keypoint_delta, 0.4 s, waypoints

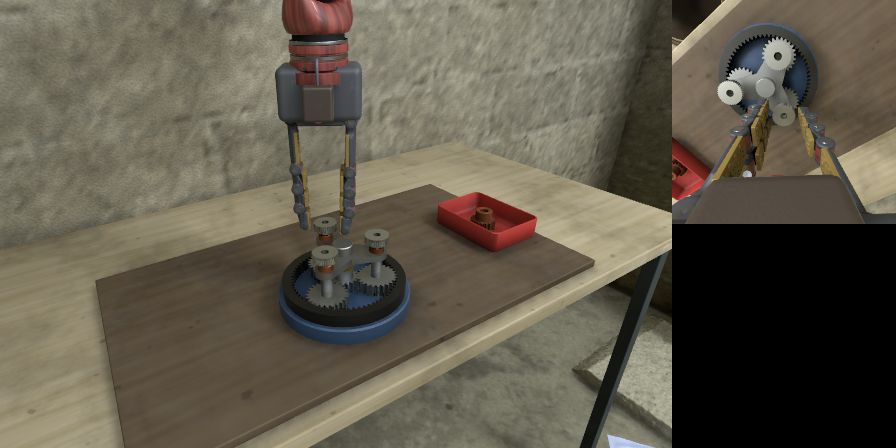R -22 243 500, -1 100 0, -100 -1 3, 37. Base. Camera 367, -2 46 89, 100 3 0

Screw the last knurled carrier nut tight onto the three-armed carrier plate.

R500500499480499512520500492
